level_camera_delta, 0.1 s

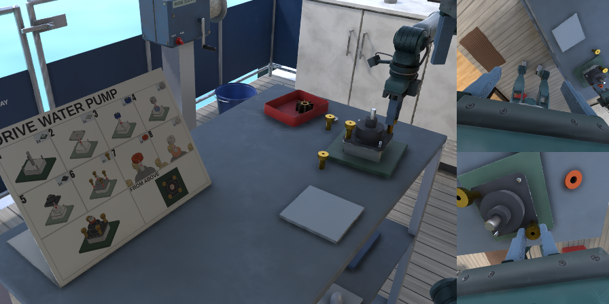R 434 548 1055, -1 100 0, 58 0 81, 26. L 335 242 614, 0 100 0, -9 0 100, 110. Base. Camera 1510, 0 53 85, 100 -1 0

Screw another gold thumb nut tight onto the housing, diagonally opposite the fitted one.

R500500500499560500490 L500500500 B500500500
